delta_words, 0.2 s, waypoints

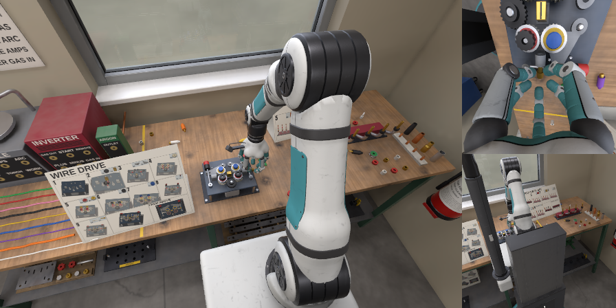R 91 737 498, 1 99 -14, 66 10 75, 28, tips 0 -22 147, 25 -8 147, 13 18 147, -13 18 147, -21 -7 147. Base. Camera 1702, 0 80 60, 100 0 0

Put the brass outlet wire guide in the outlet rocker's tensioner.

R right 12 up 4 away 4 tipaway 2 close 10t500505500i495502500m496495500r502497500l504502500 B500500500
